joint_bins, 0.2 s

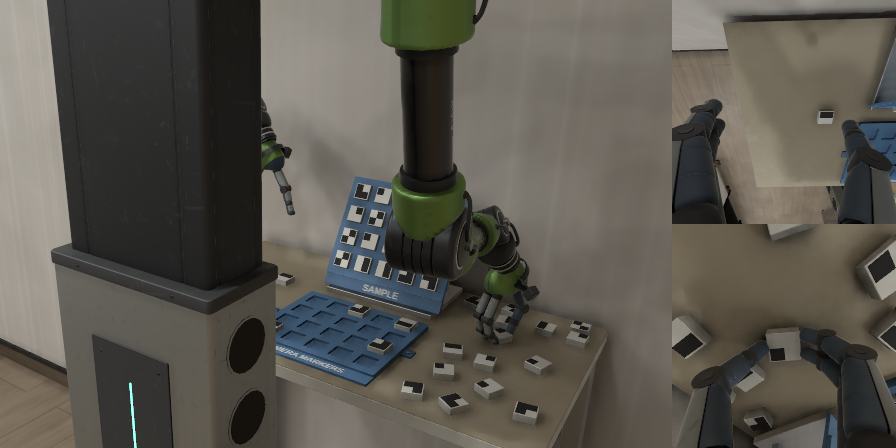R joints -6 7 75 -28 -51 -133, 555 -216 18, 0 -1 -100, -87 49 0, 32, tips 0 -25 145, 12 24 146, -12 24 146. L joints 25 36 54 36 -111 65, 613 400 158, -1 0 -100, -13 -99 0, 126, tips 0 75 145, 12 -74 147, -12 -74 147. Torso joints 775. Base. Camera -629 -540 632, 81 49 -32, 52 -85 3

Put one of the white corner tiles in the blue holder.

128 128 128 128 128 128 34 128 128 128 128 128 128 128 128 128 128 128 128 128 128 128 255 128 128 128 128 128 128 128 128 128 128 128 128 128
